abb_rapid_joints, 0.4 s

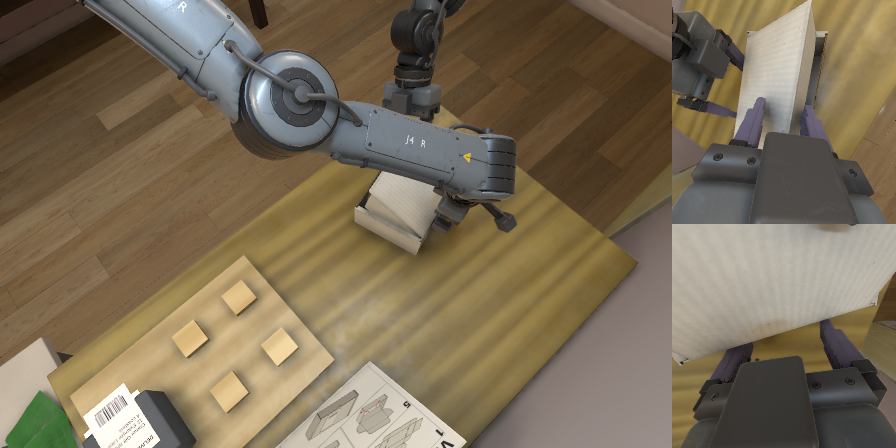R joints 53 3 -86 39 -57 -9 -62, 497 -13 57, -6 25 -97, 2 97 25, 94. L joints 39 38 -90 104 -20 -33 22, 372 15 126, 29 -50 -82, -94 0 -34, 50. Torso joints 787. Base. Camera 525 -438 814, -25 33 -91, 84 53 -4
T_ROB_R: MoveAbsJ [53.5,3.0,-85.7,38.6,-57.4,-8.6,-62.5], vmax, fine, tool0;
T_ROB_R: g_MoveTo 93.7;
T_ROB_L: MoveAbsJ [39.4,38.1,-89.9,104.0,-20.4,-32.7,21.6], vmax, fine, tool0;
T_ROB_L: g_MoveTo 50.2;
Set_torso [786.9];
Set_base [0.0,0.0,0.0];

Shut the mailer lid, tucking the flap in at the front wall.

T_ROB_R: MoveAbsJ [53.5,3.1,-85.6,38.8,-57.6,-8.7,-62.3], vmax, fine, tool0;
T_ROB_L: MoveAbsJ [36.0,37.5,-96.9,102.6,0.9,-35.1,5.3], vmax, fine, tool0;
T_ROB_L: g_MoveTo 50.0;
Set_base [0.0,0.1,0.0];
